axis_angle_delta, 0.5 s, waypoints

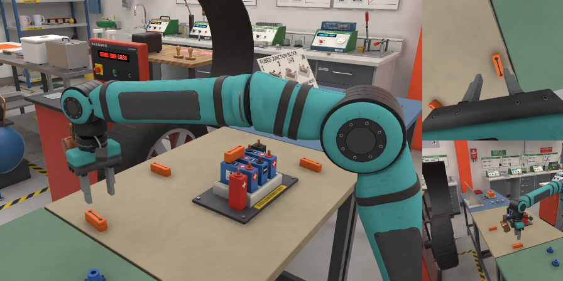R 737 401 82, 0 -1 -100, -9 100 -1, 46. Camera -43 648 528, 75 -55 -37, -59 -81 0

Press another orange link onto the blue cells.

position: 0.3 1.7 -1.5; rotation: 0.11 0.00 0.99 4.0
